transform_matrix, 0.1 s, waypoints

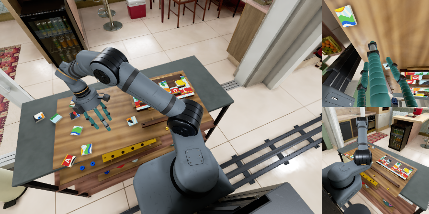R 448 260 87, -31 -11 -94, 89 32 -33, 71. Base. Camera 6 141 767, 52 -22 -82, -39 -92 0
matrix: -0.339 0.887 -0.312 0.448 0.941 0.321 -0.109 0.260 0.004 -0.331 -0.944 0.087; gripper: 0.071
base: 0.000 0.000 0.000

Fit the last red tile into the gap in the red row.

matrix: 0.006 0.936 -0.352 0.413 1.000 0.000 0.015 0.341 0.014 -0.352 -0.936 0.087
